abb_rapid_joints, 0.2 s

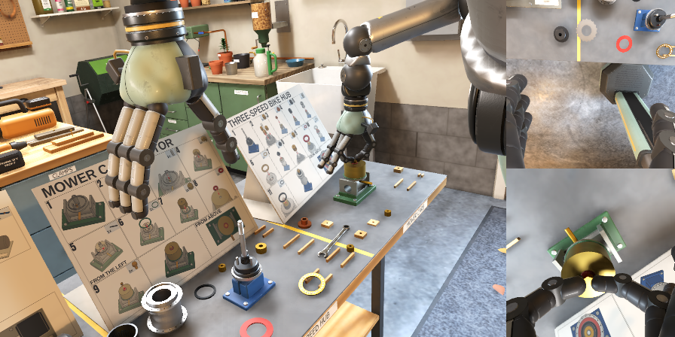R joints 103 44 -113 99 -72 7 80, 546 -256 102, 2 4 -100, 44 90 4, 4, tips 0 -14 129, 23 88 140, 0 8 131, -23 88 141. L joints 2 137 11 121 -71 45 -138, 386 397 361, -1 0 -100, 0 -100 0, 126, tips 0 76 145, 23 -74 147, 0 -74 147, -23 -74 147. Torso joints 801. Base. Camera 23 641 535, 66 -65 -39, -73 -68 -11
T_ROB_R: MoveAbsJ [102.6,44.1,-112.8,98.7,-72.4,6.9,80.4], vmax, fine, tool0;
T_ROB_R: g_MoveTo 4.3;
T_ROB_R: Set_thumb [0.0,-13.8,128.9];
T_ROB_R: Set_index [23.0,87.6,140.1];
T_ROB_R: Set_middle [0.0,8.2,130.5];
T_ROB_R: Set_ring [-23.0,88.0,140.7];
T_ROB_L: MoveAbsJ [1.9,136.7,10.7,120.8,-71.2,45.0,-137.9], vmax, fine, tool0;
T_ROB_L: g_MoveTo 126.1;
T_ROB_L: Set_thumb [0.0,75.7,144.9];
T_ROB_L: Set_index [23.0,-74.1,146.5];
T_ROB_L: Set_middle [0.0,-74.1,146.5];
T_ROB_L: Set_ring [-23.0,-74.1,146.5];
Set_torso [800.6];
Set_base [0.0,0.0,0.0];

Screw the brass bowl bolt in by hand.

T_ROB_R: MoveAbsJ [102.4,44.1,-112.6,99.4,-72.5,5.6,106.6], vmax, fine, tool0;
T_ROB_R: g_MoveTo 0.0;
T_ROB_R: Set_thumb [0.0,-8.4,126.4];
T_ROB_R: Set_index [23.0,80.6,144.1];
T_ROB_R: Set_middle [0.0,1.1,126.6];
T_ROB_R: Set_ring [-23.0,89.7,139.4];
T_ROB_L: MoveAbsJ [1.9,136.7,10.7,120.8,-71.2,44.9,-137.8], vmax, fine, tool0;
Set_base [-0.1,0.0,0.0];
